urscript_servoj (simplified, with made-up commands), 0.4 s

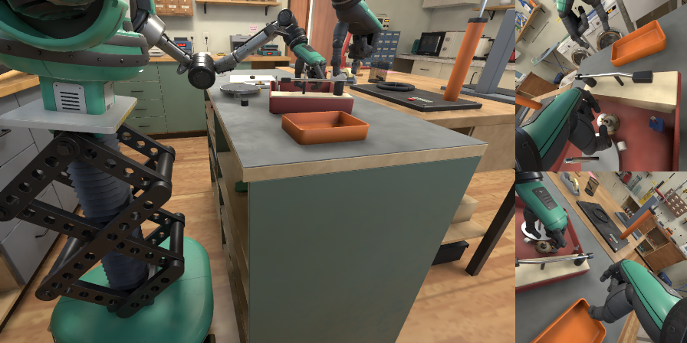R joints 113 48 -98 100 81 -59 33, 581 -121 993, -1 1 -100, 91 41 0, 35, tips 15 12 124, 15 81 126, 6 43 74, -10 40 66, -21 39 60. L joints 53 17 -23 88 56 -88 -29, 581 75 908, 2 -5 -100, -48 87 -5, 14, tips 17 -26 106, 18 -67 107, 6 -44 73, -10 -40 65, -21 -39 59. Torso joints 214. Base. Camera 233 -687 1057, 21 86 -47, 97 -24 1
right: servoj([1.9736, 0.8373, -1.7034, 1.7508, 1.4167, -1.0250, 0.5721])
right: rq_move(163)
right: set_thumb([0.015, 0.012, 0.124])
right: set_index([0.015, 0.081, 0.126])
right: set_middle([0.006, 0.043, 0.074])
right: set_ring([-0.010, 0.040, 0.066])
right: set_little([-0.021, 0.039, 0.060])
left: servoj([0.9245, 0.2990, -0.4076, 1.5443, 0.9705, -1.5334, -0.5075])
left: rq_move(217)
left: set_thumb([0.017, -0.026, 0.106])
left: set_index([0.018, -0.067, 0.107])
left: set_middle([0.006, -0.044, 0.073])
left: set_ring([-0.010, -0.040, 0.065])
left: set_little([-0.021, -0.039, 0.059])
set_torso([0.214])
set_base([0.000, 0.000, 0.0000])

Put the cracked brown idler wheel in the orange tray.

right: rq_move(162)
right: set_thumb([0.015, 0.013, 0.124])
right: set_index([0.015, 0.082, 0.126])
right: set_little([-0.022, 0.040, 0.059])
left: servoj([0.8777, 0.3030, -0.4171, 1.5329, 0.9580, -1.4816, -0.5383])
left: rq_move(216)
left: set_index([0.017, -0.067, 0.107])
left: set_middle([0.006, -0.044, 0.075])
left: set_little([-0.021, -0.039, 0.060])
set_base([0.000, 0.000, -0.0003])
